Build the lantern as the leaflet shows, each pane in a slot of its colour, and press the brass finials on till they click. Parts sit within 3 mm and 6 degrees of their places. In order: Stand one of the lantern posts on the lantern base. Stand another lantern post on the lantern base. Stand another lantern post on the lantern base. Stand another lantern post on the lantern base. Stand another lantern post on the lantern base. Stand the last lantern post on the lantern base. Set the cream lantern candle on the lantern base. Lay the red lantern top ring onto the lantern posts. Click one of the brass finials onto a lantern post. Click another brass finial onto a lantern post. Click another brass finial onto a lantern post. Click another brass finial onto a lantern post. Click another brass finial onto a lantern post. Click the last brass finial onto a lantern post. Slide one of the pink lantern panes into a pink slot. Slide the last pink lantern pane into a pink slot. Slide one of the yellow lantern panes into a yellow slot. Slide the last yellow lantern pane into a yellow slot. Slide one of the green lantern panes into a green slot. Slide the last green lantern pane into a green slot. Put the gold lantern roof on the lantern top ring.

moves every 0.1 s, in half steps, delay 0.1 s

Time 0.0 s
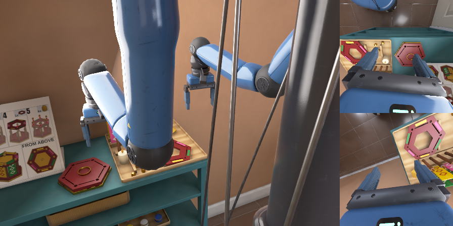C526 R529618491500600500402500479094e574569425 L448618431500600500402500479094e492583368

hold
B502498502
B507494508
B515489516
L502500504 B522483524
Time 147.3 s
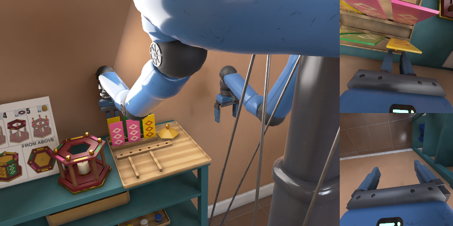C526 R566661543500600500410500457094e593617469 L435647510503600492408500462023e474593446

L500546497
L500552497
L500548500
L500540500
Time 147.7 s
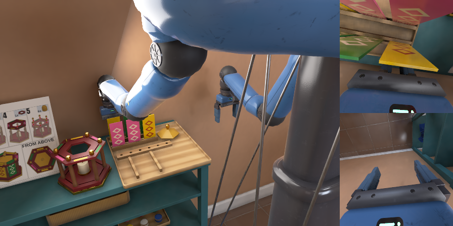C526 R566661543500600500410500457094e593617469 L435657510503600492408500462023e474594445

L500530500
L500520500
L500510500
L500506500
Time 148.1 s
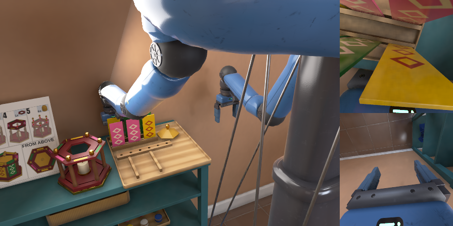C526 R566661543500600500410500457094e593617469 L435663510503600492408500462023e473593446

hold
hold
L500498500500500500477
L502500499
hold
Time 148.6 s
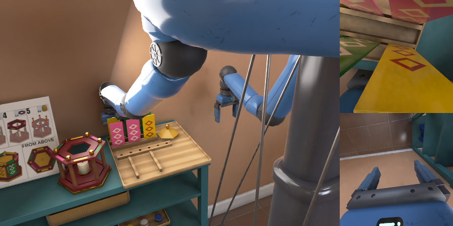C526 R566661543500600500410500457094e593617469 L435664510503600492408500462023e473593446

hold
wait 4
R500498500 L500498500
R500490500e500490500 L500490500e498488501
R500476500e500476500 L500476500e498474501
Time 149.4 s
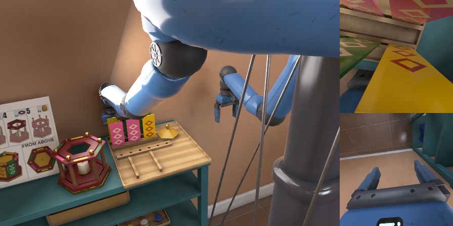C526 R566661543500600500410500457094e593617469 L435664510503600492408500462015e473593446

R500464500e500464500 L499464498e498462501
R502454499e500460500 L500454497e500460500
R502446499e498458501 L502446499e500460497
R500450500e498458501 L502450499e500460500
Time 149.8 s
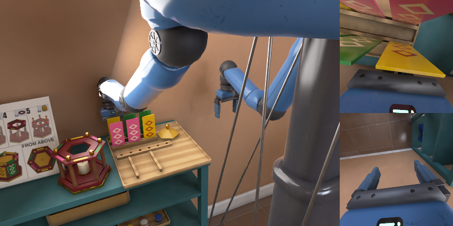C526 R566654543500600500410500457094e593610469 L435656510503600492408500462015e473586446

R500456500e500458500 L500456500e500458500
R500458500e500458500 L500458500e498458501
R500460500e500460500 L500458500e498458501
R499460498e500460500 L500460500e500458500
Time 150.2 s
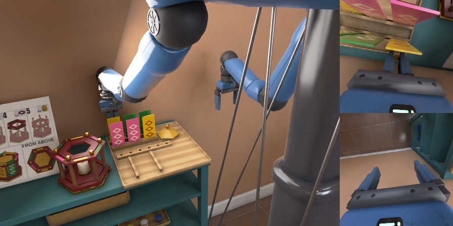C526 R566643543500600500410500457094e593601469 L435646510503600492408500462016e473577446

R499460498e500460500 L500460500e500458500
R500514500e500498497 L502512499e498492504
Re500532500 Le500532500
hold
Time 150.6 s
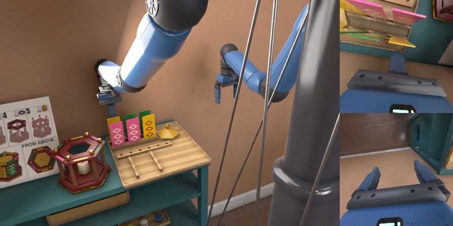C526 R566639543500600500410500457094e593594469 L435641510503600492408500462000e473570446

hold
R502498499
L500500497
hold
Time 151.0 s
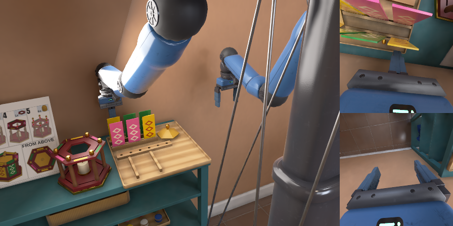C526 R566640543500600500410500457094e592598469 L435643510503600492408500462000e473574446

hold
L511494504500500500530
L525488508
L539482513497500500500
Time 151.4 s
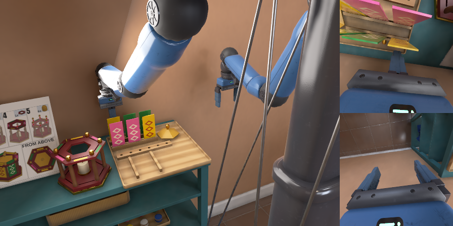C526 R566640543500600500410500457094e593598469 L436643510503600492408500462000e474574446

L545476515
L540478511499500498500
L532486508
L517492505
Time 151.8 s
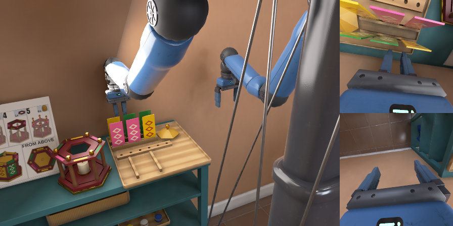C526 R566641543500600500410500457094e593598469 L445638513504600491408500462030e478576447

hold
hold
hold
L500500500
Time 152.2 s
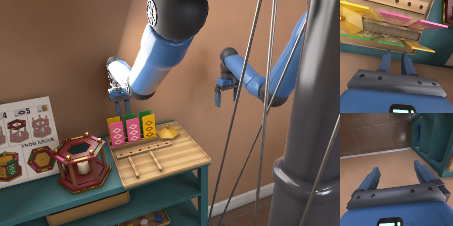C526 R566640543500600500410500457094e593598469 L447637513504599491408500462030e479576447

R500508500e500510500 L500508500e498508501
R500524500e500526500 L500522500e498524501
R500538500e500538500 L499538498e500538500
R500548500e502542499 L500550500e500540500
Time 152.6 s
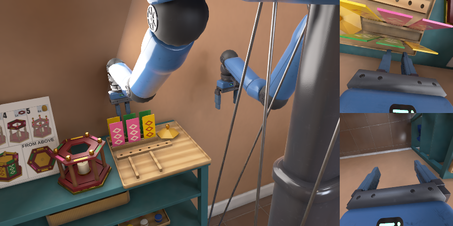C526 R566644543500600500410500457094e593600469 L447641513504599491408500462030e479578447

R500546500e502540499 L500548500e501538502
R500542500e500540500 L500540500e501538502
R500538500e500540500 L500536500e500538500
R502536499e500540500 L502538499e500540500
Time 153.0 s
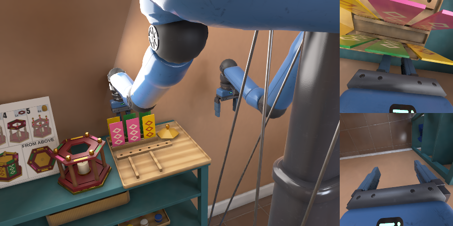C526 R566655543500600500410500457094e593609469 L447651514504599491408500462030e479587447

R500536500e500540500 L500536500e500538500
R500530500e498540501 L500530500e500540500
R500514500e500528503 L500514500e500528500
hold
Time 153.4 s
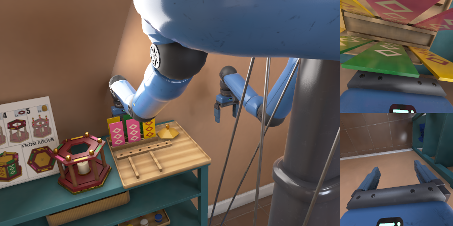C526 R566662543500600500410500457094e593618469 L447659514504599491408500462030e479596447

hold
hold
hold
L500510500
